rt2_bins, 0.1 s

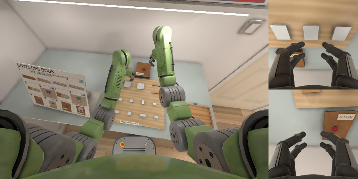R 643 -171 125, 19 -12 -97, 15 98 -9, 40, tips 18 -28 147, 18 28 146, -18 28 147, -18 -28 147. L 557 54 72, 25 -3 -97, 15 99 0, 48, tips 19 32 147, 18 -32 147, -18 -32 147, -18 32 147. Base. Head 0 60. Camera 100 -1 690, 50 0 -87, 0 -100 0

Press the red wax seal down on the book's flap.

0 128 127 128 128 128 128 174 128 128 128 128 128 128 128 128 128 128 128 128 128 128 128 128 128 128 157 128 128 128 128 128 128 128 128 128 128 128 128 128 128 128 128 128
